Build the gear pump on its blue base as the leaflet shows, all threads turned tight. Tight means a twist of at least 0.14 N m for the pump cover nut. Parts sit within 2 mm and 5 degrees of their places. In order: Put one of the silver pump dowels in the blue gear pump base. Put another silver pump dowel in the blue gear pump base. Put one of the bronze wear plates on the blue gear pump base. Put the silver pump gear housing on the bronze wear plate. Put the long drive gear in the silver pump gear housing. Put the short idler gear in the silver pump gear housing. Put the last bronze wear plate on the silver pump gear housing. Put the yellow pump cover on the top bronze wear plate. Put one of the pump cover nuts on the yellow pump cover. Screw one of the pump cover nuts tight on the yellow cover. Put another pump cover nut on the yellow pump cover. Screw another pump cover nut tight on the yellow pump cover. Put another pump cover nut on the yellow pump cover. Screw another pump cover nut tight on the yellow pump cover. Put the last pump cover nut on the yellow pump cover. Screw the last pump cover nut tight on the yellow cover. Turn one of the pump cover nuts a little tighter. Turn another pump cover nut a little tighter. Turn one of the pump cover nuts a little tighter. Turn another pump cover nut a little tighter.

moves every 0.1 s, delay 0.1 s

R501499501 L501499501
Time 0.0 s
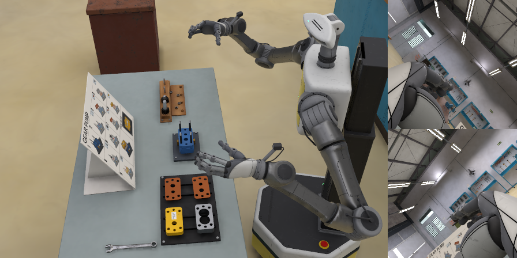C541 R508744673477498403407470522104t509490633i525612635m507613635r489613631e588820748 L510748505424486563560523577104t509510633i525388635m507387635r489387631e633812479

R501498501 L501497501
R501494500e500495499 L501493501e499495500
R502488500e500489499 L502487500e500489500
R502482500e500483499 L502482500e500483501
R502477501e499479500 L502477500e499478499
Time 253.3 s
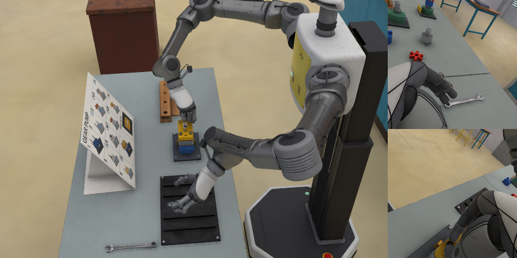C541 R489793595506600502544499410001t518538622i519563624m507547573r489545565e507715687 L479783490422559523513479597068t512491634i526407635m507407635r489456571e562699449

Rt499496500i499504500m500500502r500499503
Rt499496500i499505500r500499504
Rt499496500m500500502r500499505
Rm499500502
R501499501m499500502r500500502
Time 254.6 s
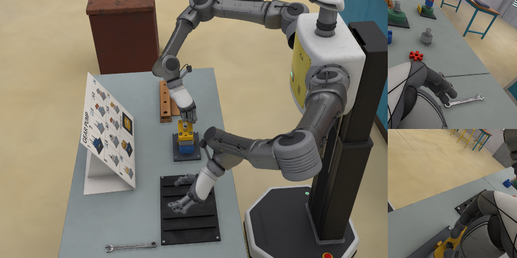C541 R489793595505600502564498423006t517535622i518567623m507547580r489543571e506716685 L479783490422559523513479597068t512491634i526407635m507407635r489456571e562699449

R501500499500440500500t500503500i500497499
R501499499501438500500t500499500i500500501e489499435
R502499500501438500500t500499500
R503498500501438501500
R503499501501438501500i500500499
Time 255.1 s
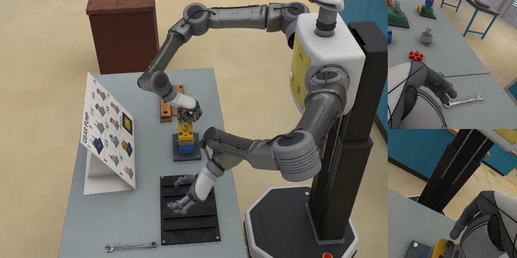C541 R490793594500600504598499521007t517535622i518567624m507547580r489543571e500716657 L479783490422559523513479597068t512491634i526407635m507407635r489456571e562699449

R502500501502438501500t500501500i500497499
R501501501502438501500t501504501i501494500
R501502502502443501500i501495500
R501501502501465501500t501504500i501495500
R501500501501493500500t501506500i500500499
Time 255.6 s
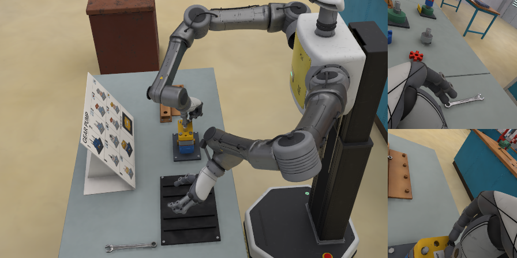C541 R490794595496600503550499587001t518538623i519563624m507547580r489543571e501709641 L479783490422559523513479597068t512491634i526407635m507407635r489456571e562699449

R500500501501525500500t500503499i500497499e499510503
R500500501500548500500t500505498i500494497m500500498r500500498
R500501502500559500500t500504498m500500497r500500497
R500501502500562500500t500504498m500500496r500500497
R500501502500562500500i501494498m500500497r500500497
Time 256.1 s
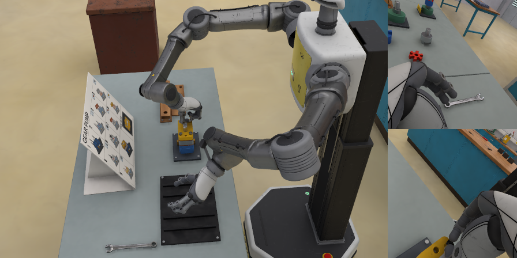C541 R489794594501600506598498518000t518539622i519562624m507547576r489544568e500716651 L479783490422559523513479597068t512491634i526407635m507407635r489456571e561699449

R500501502499561500500t500505499m500500497r500501498e502510551
R500501503499561500500t500506499r500501498
R500501503499562500500
R500501503499562500500
R501501503499556500500t500504499i500496499
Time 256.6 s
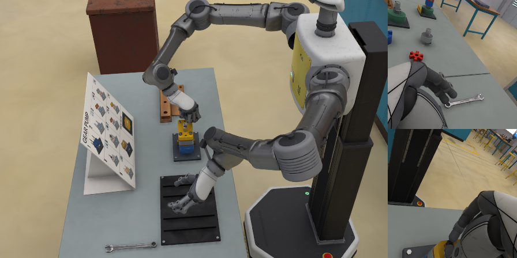C541 R489794594504600504570500429000t518539623i519562624m507547574r489545566e504717679 L479783490422559523513479597068t512491634i526407635m507407635r489456571e562699449

R501500502499536499500t500501500i500499500
R502499502499510499500t500499500i500501500
R502498501499477500500
R501498500499453500500t500498500i500501500
R501498499500441499500t500498500i500501500m500500501r500500501
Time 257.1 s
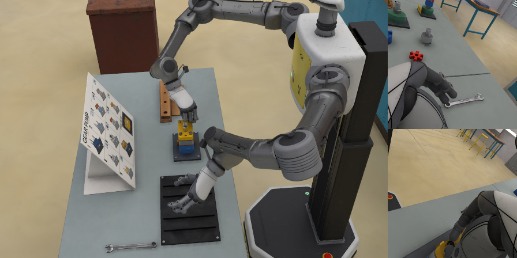C541 R489793595504600503578498438001t517538623i519563624m507547574r489545566e505718680 L479783490422559523513479597068t512491634i526407635m507407635r489456571e562699449

R502499499500438500500t499496500i499504500m500500502r500499503
R503499499501437500500m500499503r500499504
R503498500501438500500m500499503r500499504
R502499501501438501500m500500502e498486445
R502500501501438501500t500503500i500497500m500501503r500500502
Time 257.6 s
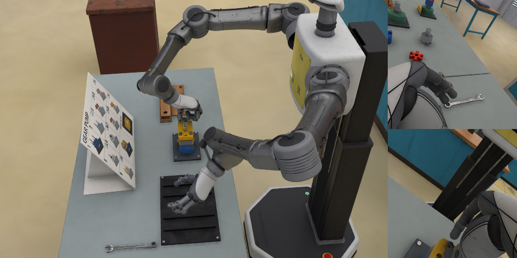C541 R490793595500600504595499531006t517534623i518567624m507546578r489543570e500716652 L479783490422559523513479597068t512491634i526407635m507407635r489456571e562699449

R502501501502438501500t501506500i501494500
R501502501502443501500
R501500501501465501500t501506500i501494500
R501500502501493501500t500503499i500496498
R500500502501525501500t500505497i501494496m500500498r500500498
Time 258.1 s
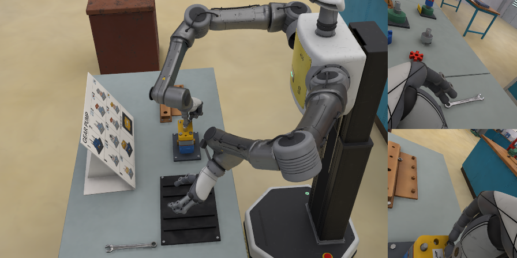C541 R490794594496600504551499586000t518539623i519563625m507547580r489543571e501709641 L479783490422559523513479597068t512491634i526407635m507407635r489456571e562699449

R500501501500548500500m500500497r500500497
R499501501500559500500t501507498i501494498m500500496r500500497
R499501502500562500500t501507498i501493498m500500497r500500497e498520535
R500501502500562500500t500508498i501492497m500500497r500500497
R500501502499561500500t501508498m500500497r500500497
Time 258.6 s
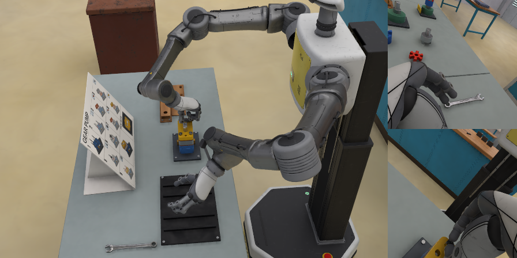C541 R489794594501600506600499507000t518539622i519562624m507547575r489543567e500717656 L479783490422559523513479597068t512491634i526407635m507407635r489456571e562699449

R500501503499561500500
R501501503499562500500t501508498m500501497r500501498
R501501503499562500500e513497560
R501501502499556500500t500506498i501494498m500500499
R502499502499536499500t500502499i500498499m500499501r500499501
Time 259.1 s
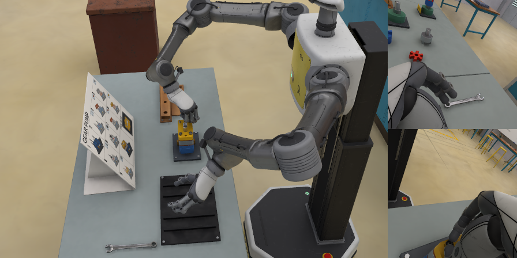C541 R489794595505600503555500417000t518540623i519562624m507548571r489544564e506716684 L479783490422559523513479597068t512491634i526407635m507407635r489456571e562699449

R502498502498515499500t500499500i500501500
Rm500500501
R501499501499501500500t500499500i500502500m500500501
Rt500497500i500503500m500500502r500500502
Rt499496500i499504500m500500505r500500504
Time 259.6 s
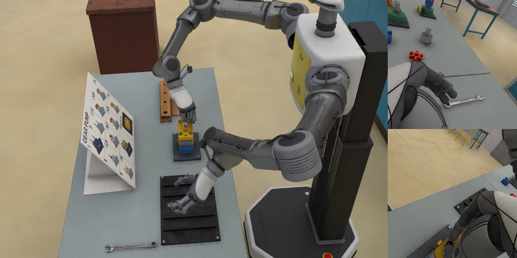C541 R489793595506600501544498410003t517537623i519565624m507547574r489543566e508716688 L479783490422559523513479597068t512491634i526407635m507407635r489456571e562699449

Rm499500506r500500505
R501499500500495500500
R501499500500474500500r500500502
R501498500500452500500m500500502
R501498499500440500500r500500501
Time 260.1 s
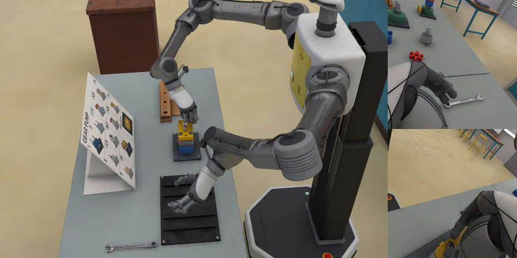C541 R489793595505600502578498438006t517535623i518568624m507547579r489543571e505718680 L479783490422559523513479597068t512491634i526407635m507407635r489456571e562699449

R501498499501438500500
R502499500501438501500
R503498500501438501500
R503499501501438501500
R502500501502438501500t500503500i500497500
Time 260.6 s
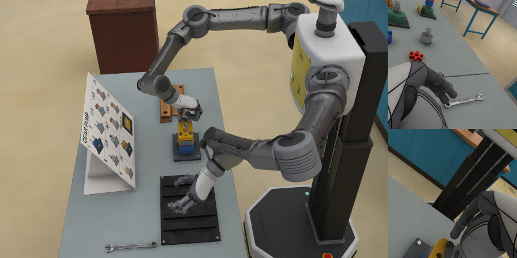C541 R490793595499600504591499541006t517535623i518568624m507547580r489543571e500716652 L479783490422559523513479597068t512491634i526407635m507407635r489456571e562699449

R501502502502438501500t501506500i501494500e503481460
R501502501502443501500
R501500501502465501500t501506500i501494500
R502500501501493500500t500502499i500498499
R501500502500526500500t501505498i501494497m500500499r500500499
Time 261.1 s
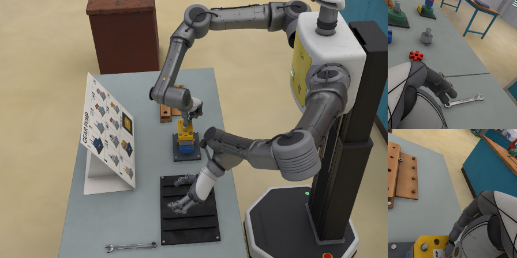C541 R490794594497600504554498584000t518540623i519563624m507547580r489543571e501709641 L479783490422559523513479597068t512491634i526407635m507407635r489456571e561699449

R500501502500548500500m500500497r500500497
R499501502500559500500t501506498
R499501502500561500500m500500497r500500497e498520534
R500501503500562500500m500500497r500501497
R500501503500562500500
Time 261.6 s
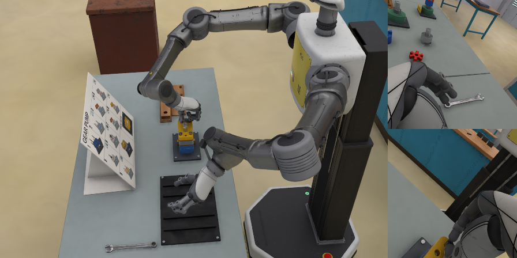C541 R489794594501600506600499507000t518540622i519562624m507547576r489544567e500718656 L479783490422559523513479597068t512491634i526407635m507407635r489456571e562700449

R500501503499561500500
R501501503499562500500
R501501503499562500500e513499560
R501500503499556499500t500505499i500497499m500500499
R502499502498536499500t500501500i500499500m500500499
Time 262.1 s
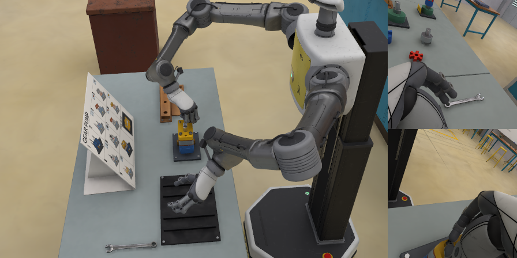C541 R489794595505600503556500417000t518540623i519562624m507547574r489544566e506718684 L479783490422559523513479597068t512491634i526407635m507407635r489456571e562700449

R502498502499510500500t500499500i500501500m500500501
R502498501499478500500m500500501
R501497500500453500500t500498500i500502500
R501498499500440499500t500497500i500502500r500500501
R501498499500438500500t499496500i499503500m500500502r500499503
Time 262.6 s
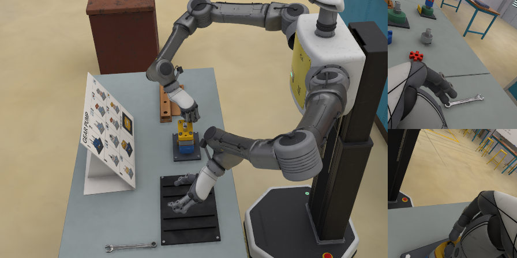C541 R489793595504600503590498457003t517537623i519565624m507547575r489544566e503719674 L479783490422559523513479597068t512491634i526407635m507407635r489456571e562700449

R502499499501438500500m500500504r500499504
R503499500501438501500m500500502e495490438
R503500501501438501500i500501500m500500502r500500502
R502500501502438501500t500503500i500497500m500501502r500500502
R501501501502438501500t501506500i501495500
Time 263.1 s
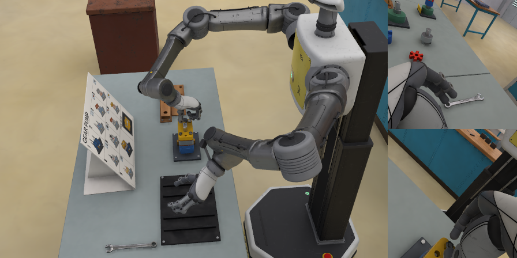C541 R490794595498600504579499561004t517536623i518566624m507547579r489543571e500714648 L479783490422559523513479597068t512491634i526407635m507407635r489456571e562700449

R501501501502444501500i501495500
R501501502501466500500t501506500i501494500
R501500502501493500500t500502499i500498499
R500500502501525501500t501505498i501495497m500500499r500500498
R500501501500548501500m500500497r500500497
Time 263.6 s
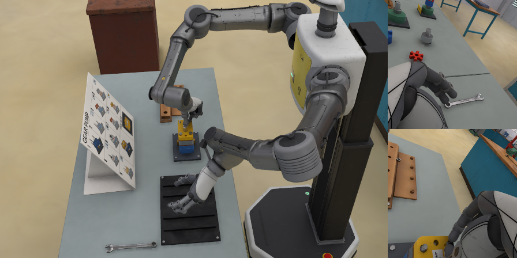C541 R490794594497600505568498573000t518540623i519562624m507547579r489543570e501711642 L479783490422559523513479597068t512491634i526407635m507407635r489456571e562700449

R500501501500559500500t501507498i501494498r500500497e497520524
R500501502500561500500t501507498i501493497m500500497r500500497
R500501502500562500500t501508498m500500497r500500497
R500501502499562500500t501509497i501492496m500500497r500500497
R500501503499562500500t501510496i501491496m500500497r500500497
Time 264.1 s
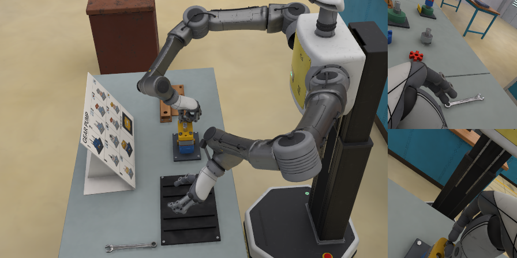C541 R489794594502600505597499475000t518539623i519562624m507547574r490543566e501719661 L479783490422559523513479597068t512491634i526407635m507407635r489456571e562699449

R501501504499562500500t501510496m500500497r500501497
R501501504499561500500t501511496i501491496m500500497
R502500503499556500500t501508497i501494497
R502498503498537499500t500502499i500498499m500500501r500499501
R502496502498516499500t500499500i501500500m500500502
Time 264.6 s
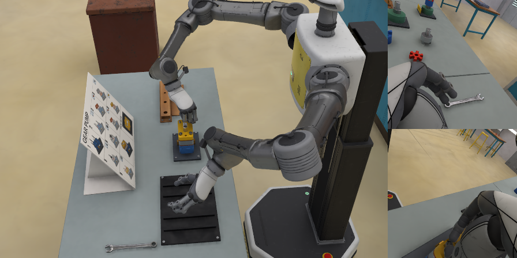C541 R489793595506600502545499411000t518539623i519562624m507547572r490544564e507717687 L479783490422559523513479597068t512491634i526407635m507407635r489456571e562699449

Ri500500499
Rt500499500i500501500
Rt499496500i499505500m500500503r500500503
Rt499495499i499505500m500500505r500500505
Rm500500506r500500505
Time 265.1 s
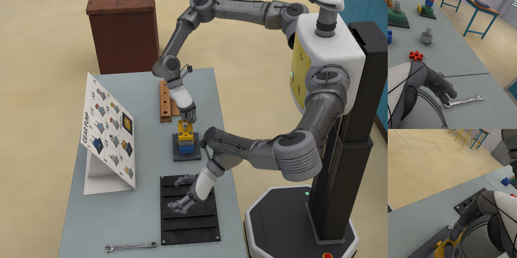C541 R489793595506600501544498410006t517535622i518567623m507547576r489543568e508717688 L479783490422559523513479597068t512491634i526407635m507407635r489456571e562699449

Rm500499504r500500504
R501499501i500501500m499500502
Rm499500501
hold
Rm500500501
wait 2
R501497501t500499500i500501500
R501494501
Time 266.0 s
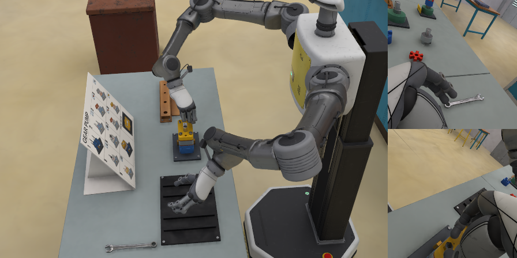C541 R489792595506600501544498410009t517533622i518569623m507547580r489543571e508717688 L479783490422559523513479597068t512491634i526407635m507407635r489456571e562699449

R501485502
R500478506500496501500
R497481517499484501500
R493491530499472501500
R489501542499460501500
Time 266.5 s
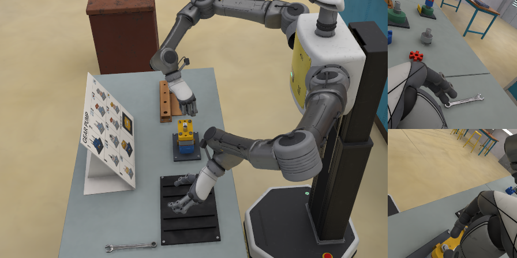C541 R488785603504600501566498425010t517532622i518569624m507547580r489543571e508714689 L479783490422559523513479597068t512491634i526407635m507407635r489456571e562699449

R487506549500452501500
R487511553500448500500
R487513554501447501500e494498482
R487515555502446501500e494494485
R487515554502445501500e496492488
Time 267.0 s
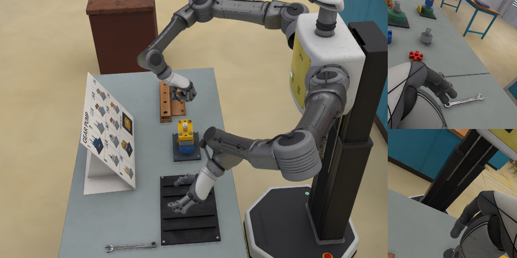C541 R482791627500600501600500498010t517532622i518569624m507547580r489543571e506714685 L479783490422559523513479597068t512491634i526407635m507407635r489456571e562699449

R488516555503445501500
R487515556503446501500
R487515556504446501500
R486515555504446501500
R487514553504447501500
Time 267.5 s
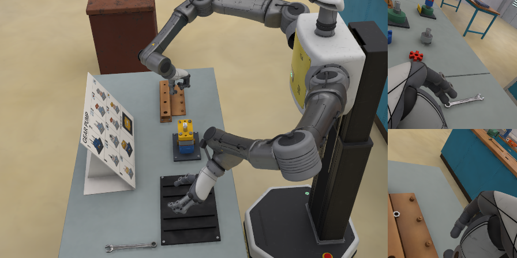C541 R476799655497600503559499581010t517532622i518569624m507547580r489543571e508708689 L479783490422559523513479597068t512491634i526407635m507407635r489456571e562699449

R488514551504451501500
R490513543503458501500e511488521
R492513534503467500500e509491516
R496516521502479500500
R498519510501490501500
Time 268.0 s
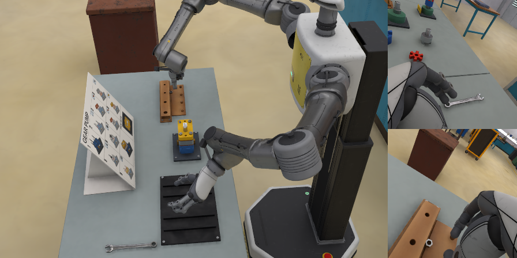C541 R471807675495600504496496600010t517532622i518569624m507547580r489543571e514703699 L479783490422559523513479597068t512491634i526407635m507407635r489456571e562699449

R500514503
hold
hold
R502499500
hold
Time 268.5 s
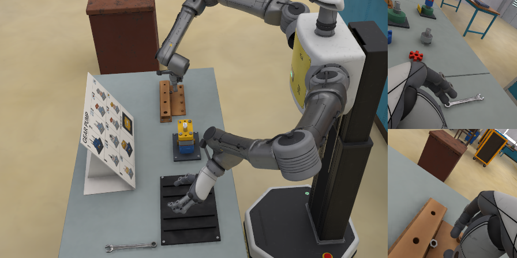C541 R471811676494600505494495600010t517532622i518569624m507547580r489543571e514705699 L479783490422559523513479597068t512491634i526407635m507407635r489456571e562699449

hold
hold
R501500500
hold
R501499500
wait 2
R494506502
R488513504
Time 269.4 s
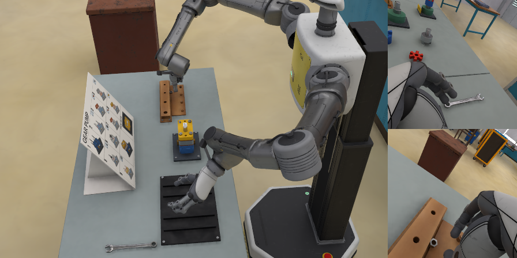C541 R470812676494600504494495600010t517532622i518569624m507547580r489543571e513706699 L479783490422559523513479597068t512491634i526407635m507407635r489456571e562699449

R488516505
R491514504
R496512502
R499511501
R501507501
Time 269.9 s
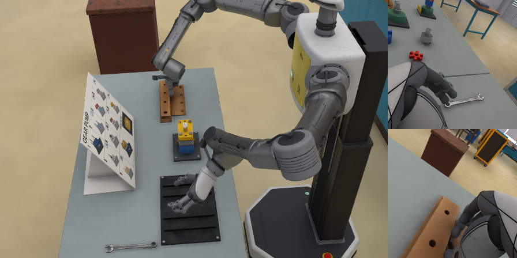C541 R466819677495600505494495600010t517532622i518569623m507547580r489543571e512712696 L479783490422559523513479597068t512491634i526407635m507407635r489456571e562699449

hold
hold
Rt500501500i500499500
Rt501504500i500496500
hold
Rt501504500i501495500
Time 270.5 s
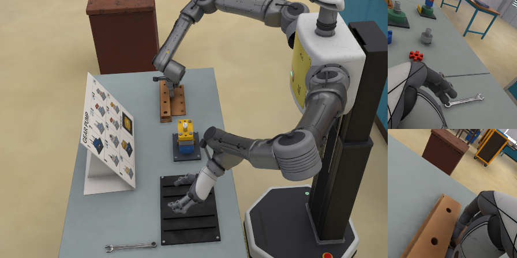C541 R466820677494600505494495600005t517535622i518567624m507547580r489543571e512712696 L479783490422559523513479597068t512491634i526407635m507407635r489456571e562699449

Rt501504500i501495500
Rt501504500i501495500
Rt500504500i500495500
Rt500501500i500498499
Rt500503499i500496498m500500498r500501499
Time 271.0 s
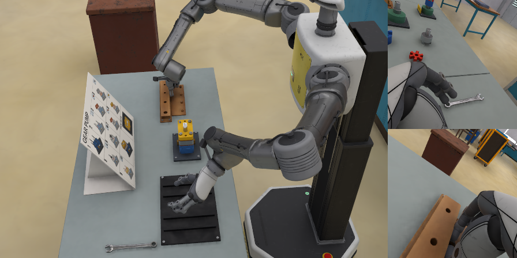C541 R466819677494600505494495600001t518538623i519564624m507547580r489543571e512712696 L479783490422559523513479597068t512491634i526407635m507407635r489456571e562699449

Rt500504498i501495497m500500496r500500497
R500500500t500505499i501494498r500500497
Rt500504499i501495498m500500497r500500497
Rt500504499m500500497r500500497
hold
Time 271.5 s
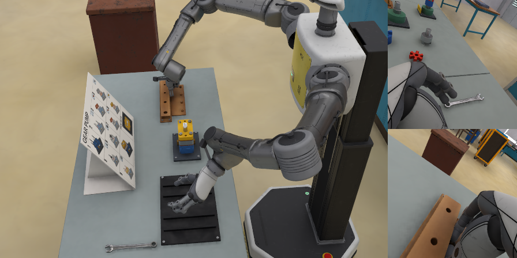C541 R466820677494600505494495600000t518539622i519563624m507547575r489544567e512712696 L479783490422559523513479597068t512491634i526407635m507407635r489456571e562699449

Rm500500497r500501497
hold
Rm500501497
R500499500r500501499
hold
